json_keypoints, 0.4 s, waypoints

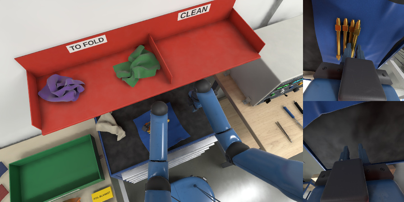R 555 -199 48, 0 0 -100, 100 0 0, 30. L 531 22 32, 0 0 -100, -99 -16 0, 17. Base. Camera 238 157 991, 42 -14 -90, -37 -93 -2
{"right": {"points": [554.9, -199.1, 167.7, 529.8, -199.1, 47.7, 579.5, -199.1, 47.7]}, "left": {"points": [530.9, 22.2, 151.7, 512.8, 19.3, 31.7, 549.1, 25.1, 31.7]}, "base": [0.0, 0.0, 0.000]}

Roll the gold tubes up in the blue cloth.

{"right": {"points": [554.8, -199.1, 167.7, 529.8, -199.1, 47.8, 579.5, -199.1, 47.7]}, "left": {"points": [531.2, 23.3, 158.4, 513.1, 20.5, 38.4, 549.3, 26.2, 38.4]}}
